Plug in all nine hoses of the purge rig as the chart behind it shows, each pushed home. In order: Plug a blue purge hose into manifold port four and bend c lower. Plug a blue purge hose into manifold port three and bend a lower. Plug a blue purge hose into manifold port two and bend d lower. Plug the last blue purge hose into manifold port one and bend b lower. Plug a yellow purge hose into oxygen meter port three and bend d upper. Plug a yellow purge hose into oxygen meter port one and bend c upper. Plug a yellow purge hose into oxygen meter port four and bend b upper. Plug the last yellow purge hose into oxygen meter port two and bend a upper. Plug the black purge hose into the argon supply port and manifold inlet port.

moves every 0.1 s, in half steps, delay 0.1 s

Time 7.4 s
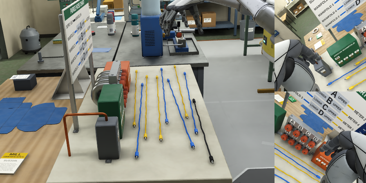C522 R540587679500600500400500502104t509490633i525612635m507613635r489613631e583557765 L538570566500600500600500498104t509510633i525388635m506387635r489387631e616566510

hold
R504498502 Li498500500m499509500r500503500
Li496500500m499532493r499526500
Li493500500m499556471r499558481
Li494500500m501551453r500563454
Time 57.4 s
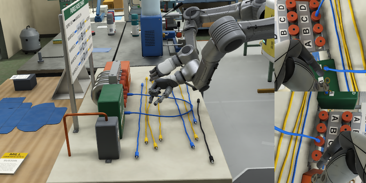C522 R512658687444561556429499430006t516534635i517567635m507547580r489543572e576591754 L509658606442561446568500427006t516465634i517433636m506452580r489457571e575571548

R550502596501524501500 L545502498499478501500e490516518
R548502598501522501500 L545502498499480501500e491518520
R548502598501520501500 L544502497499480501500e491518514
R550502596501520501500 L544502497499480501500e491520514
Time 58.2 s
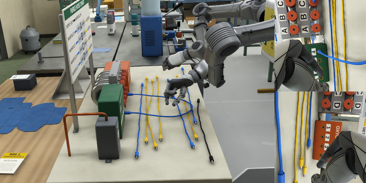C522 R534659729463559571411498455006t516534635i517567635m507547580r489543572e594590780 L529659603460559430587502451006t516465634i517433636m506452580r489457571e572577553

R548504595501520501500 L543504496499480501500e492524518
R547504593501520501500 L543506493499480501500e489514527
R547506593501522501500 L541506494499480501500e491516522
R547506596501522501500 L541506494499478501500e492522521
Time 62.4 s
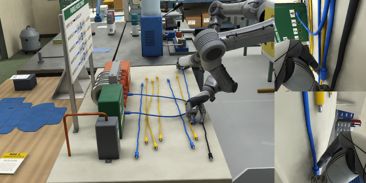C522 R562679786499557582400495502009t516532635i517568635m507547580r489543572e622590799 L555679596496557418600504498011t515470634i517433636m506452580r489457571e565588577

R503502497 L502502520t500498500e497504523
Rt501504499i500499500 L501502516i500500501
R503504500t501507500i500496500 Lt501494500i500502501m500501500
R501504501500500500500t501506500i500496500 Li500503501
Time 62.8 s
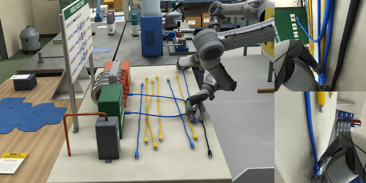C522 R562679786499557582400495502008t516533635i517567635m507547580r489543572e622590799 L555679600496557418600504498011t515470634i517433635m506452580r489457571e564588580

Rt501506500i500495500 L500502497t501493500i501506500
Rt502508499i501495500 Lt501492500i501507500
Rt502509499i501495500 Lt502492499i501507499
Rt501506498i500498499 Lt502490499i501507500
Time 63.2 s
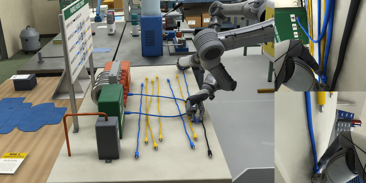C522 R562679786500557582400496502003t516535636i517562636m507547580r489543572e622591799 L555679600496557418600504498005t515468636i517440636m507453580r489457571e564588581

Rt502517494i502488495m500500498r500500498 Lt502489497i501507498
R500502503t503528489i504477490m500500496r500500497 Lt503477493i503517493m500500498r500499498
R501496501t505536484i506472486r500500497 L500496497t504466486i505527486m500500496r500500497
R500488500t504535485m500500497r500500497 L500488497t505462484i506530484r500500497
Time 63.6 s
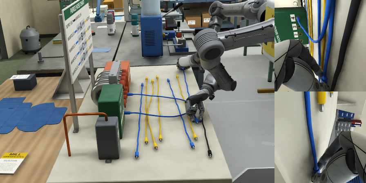C522 R562679787500557582400496503001t516537635i518561635m507547577r489543569e622590799 L555679600496557418600504498003t516466636i518442636m507453579r489456570e564588581

R500476497t504533486i505472486m500500497r500500497 L500476497t504467487i505527486m500500497r500500497
R503464494t503526490i504478490m500500497r500500497 L504466499t502477492i503520491m500500497r500500497e497470500
R504460496t502518494i502487495m500500497r500500497 L506462500t502482494i503515494m500500497r500500497e495460513
R503464497t502517495m500500497r500501497 L503466500t502482494i500515494m500500497r500500497e495456518
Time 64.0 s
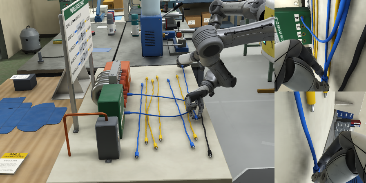C522 R562674786499557582400496502001t516537635i519561635m507547574r489543566e624588800 L555674600496557418600504498001t516465635i523442636m507453574r489456566e564584580

R500478497t502517495m500500497r500501497 L500478500t502482495m500500497r500499497e497468514
R501492499t502516495m500500497r500501497 L501492499t503482495m500500497r500499497e498488510
Rt502517495m500500497
Rt502517494m500501497r500501498 Lt503482494m500499497r500499498
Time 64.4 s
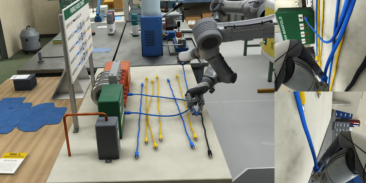C522 R562670786499557582400495502001t516537635i517562635m507547570r489545562e625585801 L555670600496557418600504498002t516465635i517440636m507453571r489455562e563578583

Rt502517495
Rt502517495m500501499r500502499
Rt502516495 Lt503482495m500499499r500499499
R507494499t502516495 L509494497
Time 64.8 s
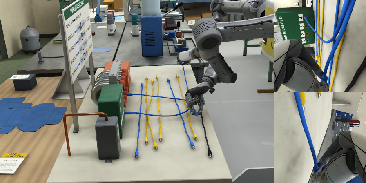C522 R562670786499557582400495502002t516537635i517562635m507549568r489546560e625585801 L555670600496557418600504498003t516465635i517440636m507452568r489455561e563578583

R517486498t502516495 L520488498e498490507
R528484498t502516495e507494502 L534486498e498478527
R540486498500498500500t502516495 L550488497500498500500e496474540
R540486498t502516495 L548486496t502480494i503518493e498484527
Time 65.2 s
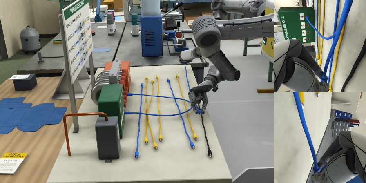C522 R566668786499557582400496502002t516537635i517562635m507549568r489547560e627583802 L560668600496557418600504498003t516465635i517440636m507451568r489454560e563575585

R530484497t502518494i503485494 L535484497500498500500t503477492i504521491e500492511
R513480496500498500500t502516495i503486495 L516482496500500500500t502479493i503519492
R493474493501494499500t502516495 L496476498500504500500t502482495i503516494
R476474487501488499500t502516495 L479474498500512500500t502482495
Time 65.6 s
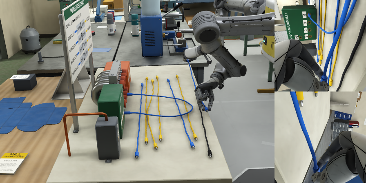C522 R570665786497557582400496500002t516537635i518562635m507549568r489547560e631580803 L566664600496557418600505498003t516465635i517441636m507451568r489454560e563572588

R462482478499480499500t502516495i501486495 L465484498500520497500t502482495
R448488474499472499500t502516495 L451492497500528497500t502482495
R439494473499466499500t502518494i501484494 L439496497501534499500t502479493i503520492e506464483
R433496467499462499500t502521493i503481493 L434496497503538497500t503476491i504523490e509468469
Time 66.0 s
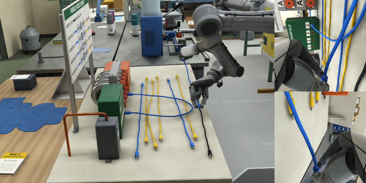C522 R560662781485558580401497483002t516537635i517562635m507549568r489547560e631578803 L556661600483557420598503481003t516465635i518440636m507451568r489454560e564565586

R432496463499462499500t503524491i504478491 L434496497503538497500t503473490i504526488e512486437
R432496454497462497500t503527489i504476489 L435496495503538497500t503471488i505528486e515498417
R431494441497462497500t503530488i505473487 L434496494503538497500t503468487i506531484e521506411
R434494430499464499500t504532486i505470485 L437496494504538499500t504467486i506532483e525506410
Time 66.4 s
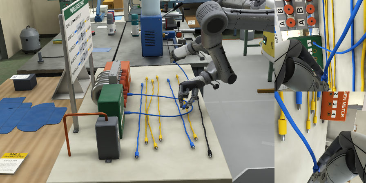C522 R544661772464559572410499456001t516538635i520562636m507549568r489547560e627576802 L540661600463559428589501454002t516464635i519440636m507451568r489454560e566561574

R437494422499464499500t504531486 L441496493503538500500t504467486e528508413
R442494415497466497500t504532486 L444494493501536499500t504467486e531510419
R445494412497468497500t504532486 L448496494503532497500t504467486i506531484e532512423
R447492409499468499500t504532486 L451494494503530497500t504467486e532514434
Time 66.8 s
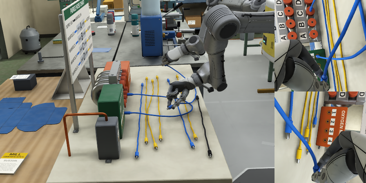C522 R528661752447561559426501433001t516538635i517562635m507549568r489547560e616578797 L524660600445560442572500431002t516464635i517441636m507451568r489454560e574562553

R450492407499470499500t504532486 L452494493501530499500t504467486e530512441
R455494405499474499500t504532486 L458494493501530499500t504467486e528512448
R459494404499476499500t504532486 L461496493501528499500t504467486e527518453
R462494404500476500500t503529488i505473487 L462494495501524499500t504467486e525522457
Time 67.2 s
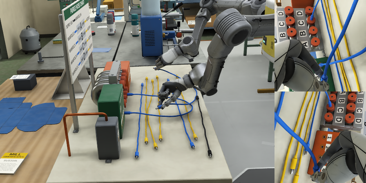C522 R517660731437562547441502419001t516538635i517562635m507549568r489547560e604580789 L514659600435561455556498417002t516464635i518441636m507451568r489454560e580565542

R465494401500476500500t504530487i506472486 L466494493501522499500t504467486e525528460
R467496401500478497500t504528489i505474488 L468494492501522499500t504467486
R467494401500480497500t504530487i505472486e441508443 L469496493501522499500t504467486
R467494401499480499500t504532486i506470485e444506440 L470496495501522499500t504467486
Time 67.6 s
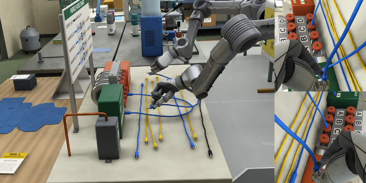C522 R509659711431562538454503411001t516538635i517562635m507549568r489547560e595581781 L507658599430562465543498410002t516464635i518441636m507451568r489454560e583568536

R467496401500480500500t504532486e447508438 L470496495501520499500t504467486
R470496402500480500500t504532486e450508435 L472496496501520499500t504467486
R473498402499482499500t504532486e452510432 L475498496500520500500t504467486
R472496400499482499500t504532486e455510429 L475498496500520500500t504467486
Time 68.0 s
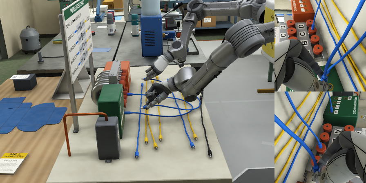C522 R501659686427563526469503405001t516538635i517562635m507549568r489547560e581582764 L499658599425562478527497404002t516464635i518441636m507451568r489454560e587572532

R475500400500482500500t504532486 L476500498501518499500t504467486
R475500400500482500500t504532486 L476500498499518499500t504467486i506532483
R475502400501482499500t504532486 L476500498499518499500t504467486
R475502400501482499500t504532486 L477502497500516500500t504467486
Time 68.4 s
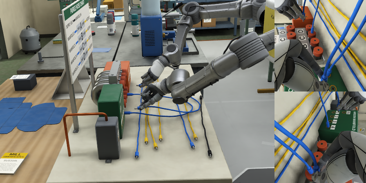C522 R495660666424563517481504402001t516538635i517562635m507549568r489547560e574584752 L494659598423563486514496401002t516464635i518441636m507451568r489454560e589581529

R476502402499484499500t504532486e471516414 L479502495500516500500t503467486
R479502407499486499500t504532486 L480502497500514500500t503467486e514582506
R482502420500486500500t504532486 L483502500500512500500t503467486e507568513
R486500439499490501500t504532486 L487500498500510500500t503467486e498546516
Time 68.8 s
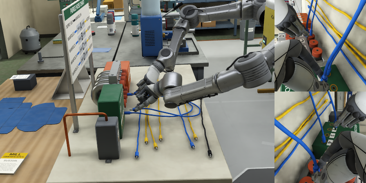C522 R489661644424564509492505400001t516538635i517562635m507549568r489547560e568586734 L488660597423564495503496400002t516464635i518441636m507451568r489454560e593597528

R491500456499492501500t504532486 L491498503500508500500t503467486
R495500474t503529488i505473487 L497496503500504503500t503470488i506529486
R499498490500498500500t502520493i503481492m500500499r500500499 L500496503500502503500t502478493i504521491m500500499r500499499
Rt502515495i502486495 Lt501484495i503516494
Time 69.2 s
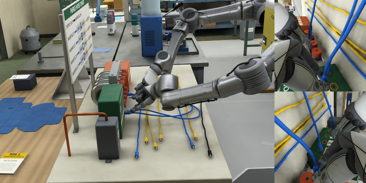C522 R487661635423564505497505400001t516538635i517562635m507549568r489547560e566588724 L486661597423563499498496400002t516464635i517441636m507451568r489454560e594604529

Rt502515495 Lt501484495i503517493
Rt502516495 Lt501483494r500500501
Rt502516495m500500501r500500501 Lt501483495
L501496504t501482495
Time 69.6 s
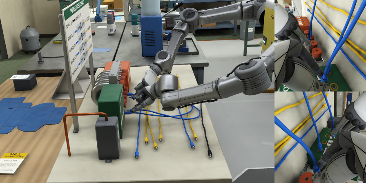C522 R487661635423564505498505400002t516537635i517562635m507549567r489547559e566588724 L486661597422563499498496400003t516466635i517441636m507451567r489453560e594604529

R505498506 L503494506t501482495i503516494
Rt502516495 L503494506t501481494
Rt502516495 Lt501481494
Rt502516495 L503498503t501482495
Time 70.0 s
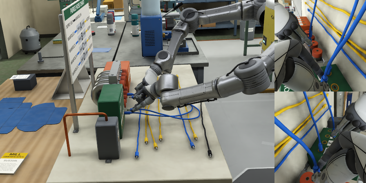C522 R487661635423564505498505400002t516537635i517562635m507549568r489547560e566588725 L486660597422563499498496400003t516465635i518441636m507451567r489453560e593604529

Rt502516495 Lt501482495
Rt502516495 Lt501482495
R501506504t502516495 L501506501t501482494m500500501
R498518507t502516495 L499518499499502499500t501482494
R496526507499498499500t502516495 L497528497t501482494
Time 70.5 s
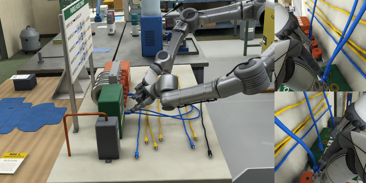C522 R487663635423564505497505400002t516537635i517562635m507549568r489547560e567591725 L486662597423563499498496400003t516465635i518441636m507451568r489453560e593606530

R493526507t502516495 L494532497t501483495
R493522504t502516495 L493526501500502500500t501483495
R493514501t502516495 L491514503t501483495
R496506501t502516495 L496506504t501483495
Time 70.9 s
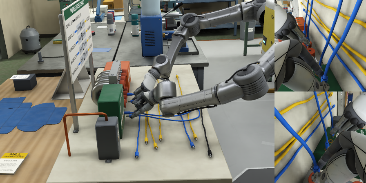C522 R485669636424565504498504400002t516537635i517562635m507549568r489547560e568597724 L484668597423564501496496400003t516465635i518441636m507451568r489453560e593612533

Rt502516495 Lt501483495
Rt502516495 Lt501483495
Rt502516495 Lt501483495
Rt502516495 Lt501483495
R500496500t502516495 L499496501t501483495
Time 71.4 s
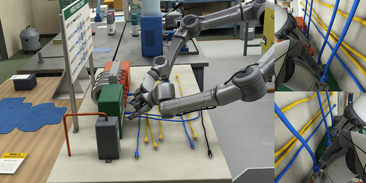C522 R484669636424564504498504400002t516537635i517562635m507549568r489547560e568597723 L484669597423564500496496400003t516465635i518441636m507451568r489453560e593612533

R497496500t501516495 L496496504t501483495
R496498498t501516495 L494498505t501483495i502517493
R497498497t501516495 L497498506t501483495
R499498499t501516495 L498498504t502482495
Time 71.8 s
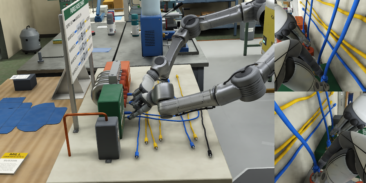C522 R483669636424564504498504400002t516537635i517562635m507549568r489547560e568597723 L482669597423564500496496400003t516465635i518441636m507451568r489453560e592612535

R497498500t501516495 L497498503t501482495
R497498500t501516495 L497498503t501482495
R497498503t501516495 L497496503t501482495
R497498503t501516495 L497496503t501482495
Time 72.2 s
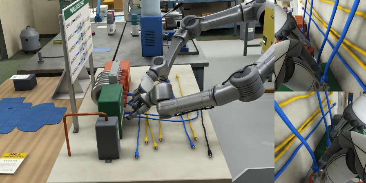C522 R482669635424565504498504400002t516537635i517562635m507549568r489547560e568598721 L481670597423564500496496400003t516466635i517441636m507451568r489453560e591613536

R496498504t501518494i503482493 L497498503t501482495
Rt502522492i504479491 Lt501480494i503517493
Rt502525490i504476489 L499498501t502477492i504520491
R497500503t503528489i505474488 Lt502474490i504523489
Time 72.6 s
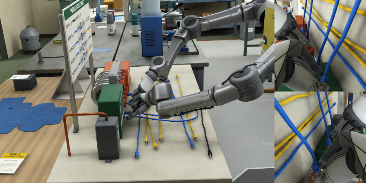C522 R482669635424564504499504400002t516537635i517562635m507549568r489547560e568598721 L481670598423564500496496400003t516466635i517441636m507451568r489453560e591613536

Rt503530487i503471485 Lt503471489i505526488
Rt504531486i503470484 Lt503468488i506529486
Rt504531487 Lt503466486i505531483
Rt504531487 Lt503466486
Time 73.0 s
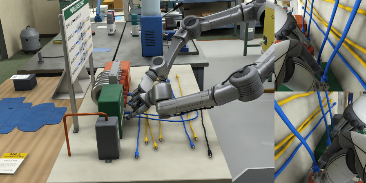C522 R481669635424564504498504400001t516538635i518561635m507549568r489547560e568598721 L481669598423564500496496400003t516465635i518441636m507451568r489453560e591613536

R497498503t504531486 L497498503t503466486
R494498503t504532486i506471485 L496498501t504466486
R491498503t504532486 L493496501t504466486
R489498505t504532486i506471485 L490496501t504465486
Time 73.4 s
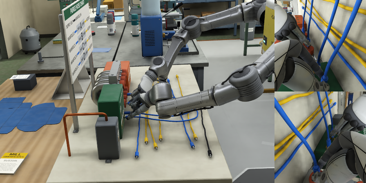C522 R481669635424565504499504400001t516538635i517561635m507549568r489547560e568598720 L480670597423564500496496400003t516465635i518442635m507451568r489453560e591613537

R487498504t504531486 L489498500t504465486
R486500502t504531486 L489500503t504465486
R486500502t504532486 L489500503t504466486
R487500504t504532487 Lt504465486
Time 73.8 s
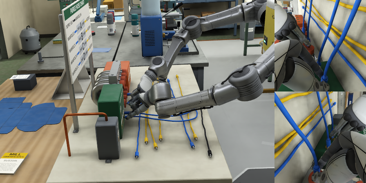C522 R481669635424565504499504400001t516537634i517561635m507549568r489547560e568598720 L480669598423564500496496400002t516465635i518442635m507451568r489453560e590614538

Rt504532487 Lt504465486
Rt504532487 L493498501t504465486
Rt504532486 Lt504466486
Rt504532486 Lt504466486
Rt504532486 Lt504465486
R493498504t502517495i503485494 L494498500t501482494i502516493
R496498504t500499500i500499500 L497498500t500499500i500501500
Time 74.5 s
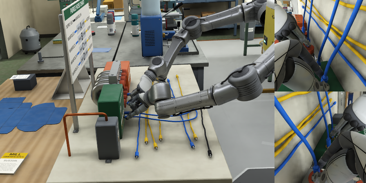C522 R480669635424565504499504400001t516537634i517561635m507549568r489547560e568599719 L479669598423564500496496400002t516465635i518442635m507451568r489453560e590614538

R498498504i500501500 L500498500t500501500i501500500
R503498503t500499500 L503498500t500501500i501500500
R507498502 L506498500i500500499
R510496502t500499500i500500499 L508496500t500501499i500500499
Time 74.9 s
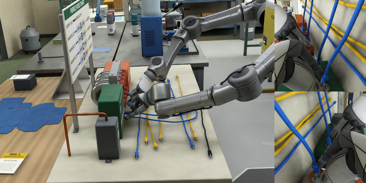C522 R480669635424565504498504400005t516535635i517563635m507549568r489547560e568598720 L479670598423564500496496400006t515467635i518440636m507451568r489453560e590613537

R516496502t499496499i499504499 L516496502t499504499i499496499m500500501
R525498501i499506500m500501504r500498505 L525498501500498500500i498491499m500499504r500502505
R533500500t500498500m500499507r500497507 L531498498t500502500i498491500m500502507
R533500500500502500500m500497507r500497507 L531498498500498500500t500498500i499495501m500504506r500501506
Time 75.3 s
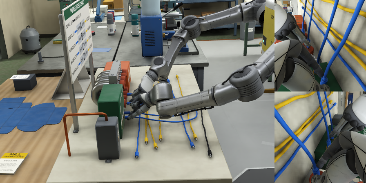C522 R483669635424564504498504400009t515532634i517566634m507549569r489546561e568598722 L482670597423564500497496400011t515470634i517436635m507451569r489454561e592612535

R523500501t501504500i500498500m499498509r500499507 L523500501t501494500i500502501m500502508r500502507
Rt501506500i500496500 Lt501493500i500504500
R501500501t501506500 L500498503t501494500i500506500
Rt501505500i500496500m500501501 L500498503t501494500i501506500
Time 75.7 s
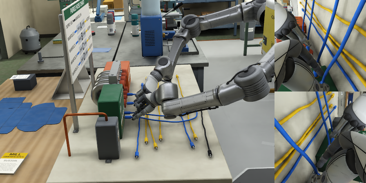C522 R487670635424564505497504400006t516534634i517567635m507546579r489543571e568597724 L486670597423564499498496400007t516466635i517433636m507454579r489456570e594611532

Rt501504500i501496500 Lt501495500i501505500
R501496501t501504500i501496500 Lt501495500i501506500
Rt501505500i501496500 L501496501t501495500i501506500
R499498501t501505500i500496500 L499498501t501494500i500506500
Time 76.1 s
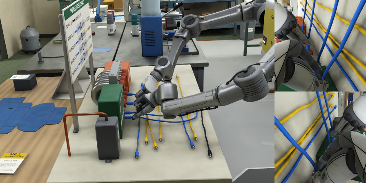C522 R487670635424565505497504400000t517539635i518563635m507547580r489544571e568597724 L486670597423564499498496400000t517460635i518439636m507453580r489457571e594611532

R494498503t501505500i500496500 L494498503t501493499i501507498
R489498505t500503500i500495500 L487498501t501495499i501505499
R480498508t500501499i500494500 L480496497t502487496i502511496m500500499r500500499
R474500511t501510497i501492497 L473498495t502487496m500500498r500500498
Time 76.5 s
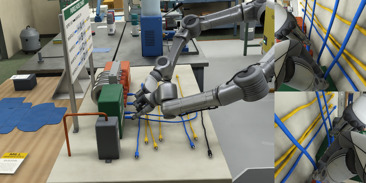C522 R487670635424565504498504400000t517541635i517561636m507547580r489544571e568597723 L486670597423564499497496400000t517461636i518442636m507453580r489457571e593612533

R476502509t502514496i502488496m500500498r500500498 L470498495t502485495i501512496m500500497
R471502510t502515496i502489496m500500497r500500497 L465498492t503482495i502513496r500499498
R467502509t502514497i502492497 L461500493t503480494i502513495m500500498r500499498
R466504508t502514496m500500498r500500498 L462500495t503479494i503515494m500500498r500499498
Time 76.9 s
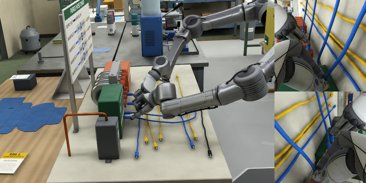C522 R485669635424565504498504400000t517540636i518557636m507547578r489544570e568598722 L485670596424565500497496400000t516462636i518444636m507453577r489456569e592613535

R464504506 L466500499t503479494i502518493
R465504503 L466500502t503479493i502520492m500500498r500500499
L467502506t503478493i501522492r500500499
R467504503 L473502506t503478492i503523491
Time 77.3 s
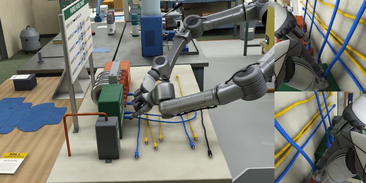C522 R484669635424565504498504400000t517540636i519557636m507547577r489544568e568598720 L483669596424564499497496400000t517459636i519440637m507453575r489456567e591613536

Rt502516496i500490497 Lt503476491i504524490m500500499r500500499
R466506508 L475502499t503475491i504525490r500500499
R466506510t502517495i501490496 L473502498t503474490i505526489
Rt502515496i502491497 Lt504473489i505527488m500500499r500500499
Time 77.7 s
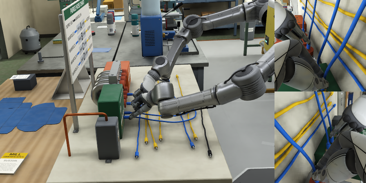C522 R484669635424565505498504400000t517541636i518558636m507547576r489544568e568598720 L483669597424564499497496400000t517459636i518441637m507453574r489456566e591613537

Lt504471489i505528488
Lt504471488i505529487r500499499
Rt502515496i501490497 Lt504470487i506530486m500500499r500499499
R467506509t502517495i501489496 Lt504468487i506531486
R470506512t502518495i501487496m500500499 Lt504468486i506532484m500499499r500500499
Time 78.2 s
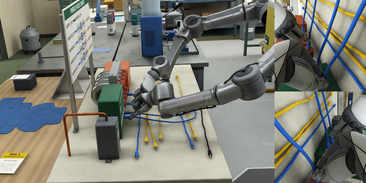C522 R484669635424565505498504400000t517541636i518558636m507547576r489544568e568598720 L483670597424565499497496400000t517459636i518441637m507453573r489455564e591613537

R471506510t502514496i502489496 Lt504466486i506533484m500499499
R473506509t502513496i502489496 Lt504466485i506534483r500500499
Lt505465484i507535482m500500499
R470508509 Lt505464483i507536481m500500499r500500499
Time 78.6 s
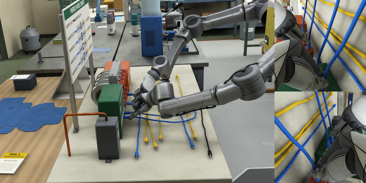C522 R484669635424565504498504400000t517543636i518560637m507547576r489544568e568598721 L482670597424565499497496400000t517458636i518441637m507452571r489455563e591613537

R469506508 Lt505463483i507537481
R466506508 Lt505462482i507538480m500500499
Lt505461481i508539479m500500499r500499499
R466506508 Lt505460480i508540478
Lt506459480i508541477m500500499
